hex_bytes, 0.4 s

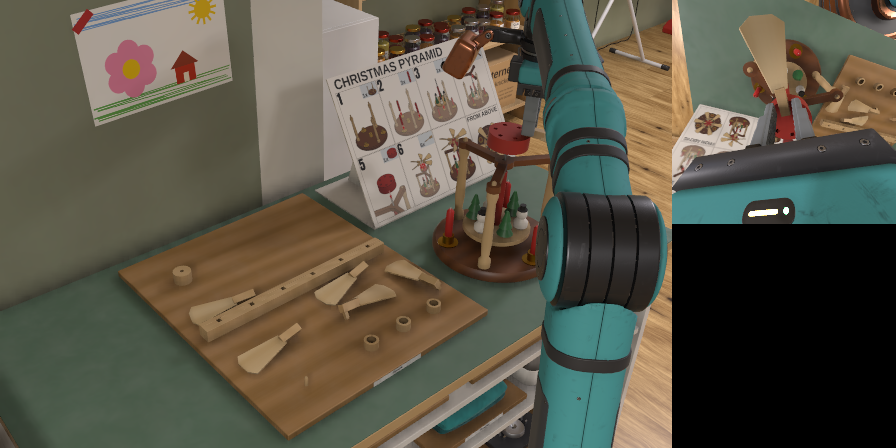R 328 587 1209, -1 100 0, -36 0 -93, 23. Camera 848, 0 55 84, 100 0 0

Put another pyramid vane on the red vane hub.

6599866BA8927985CBC5E
